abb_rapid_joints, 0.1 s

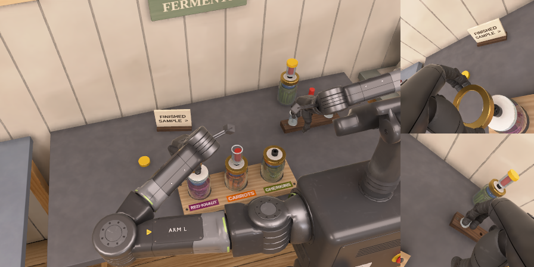R joints 105 33 -105 121 56 -77 96, 446 -68 173, 2 3 -100, 100 0 2, 53, tips 15 13 124, 24 81 125, 6 82 125, -10 40 66, -22 39 59. L joints 82 85 -72 140 59 -86 75, 362 335 204, 1 0 -100, -94 -34 -1, 67, tips 15 -7 124, 24 -89 125, 7 -89 125, -10 -43 56, -22 -42 51. Torso joints 308. Base. Camera -351 427 1134, 65 -12 -75, -24 -97 -5
T_ROB_R: MoveAbsJ [104.5,32.9,-104.7,121.1,56.3,-76.5,95.6], vmax, fine, tool0;
T_ROB_R: g_MoveTo 53.4;
T_ROB_R: Set_thumb [15.2,13.1,124.1];
T_ROB_R: Set_index [23.7,80.5,125.2];
T_ROB_R: Set_middle [6.3,82.5,125.0];
T_ROB_R: Set_ring [-10.0,40.5,65.7];
T_ROB_R: Set_little [-21.6,38.9,59.1];
T_ROB_L: MoveAbsJ [81.7,84.7,-72.1,139.7,59.3,-85.5,74.9], vmax, fine, tool0;
T_ROB_L: g_MoveTo 66.6;
T_ROB_L: Set_thumb [15.2,-7.0,124.5];
T_ROB_L: Set_index [23.6,-88.5,125.4];
T_ROB_L: Set_middle [6.6,-88.6,125.4];
T_ROB_L: Set_ring [-10.2,-42.8,55.6];
T_ROB_L: Set_little [-21.9,-41.6,50.7];
Set_torso [308.4];
Set_base [0.0,0.0,0.0];

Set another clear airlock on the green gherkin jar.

T_ROB_R: MoveAbsJ [105.0,44.9,-108.4,115.8,59.3,-58.3,68.7], vmax, fine, tool0;
T_ROB_R: g_MoveTo 46.5;
T_ROB_R: Set_thumb [15.1,16.6,124.1];
T_ROB_R: Set_index [23.7,77.7,125.2];
T_ROB_R: Set_middle [6.3,78.3,125.0];
T_ROB_R: Set_ring [-10.0,40.6,65.6];
T_ROB_R: Set_little [-20.6,38.9,59.5];
T_ROB_L: MoveAbsJ [80.1,74.1,-74.2,140.2,54.2,-100.6,95.4], vmax, fine, tool0;
T_ROB_L: g_MoveTo 51.6;
T_ROB_L: Set_thumb [16.0,-29.5,122.5];
T_ROB_L: Set_index [22.8,-75.9,125.3];
T_ROB_L: Set_middle [6.2,-77.0,124.1];
T_ROB_L: Set_ring [-10.5,-42.3,55.9];
T_ROB_L: Set_little [-21.5,-41.5,50.8];
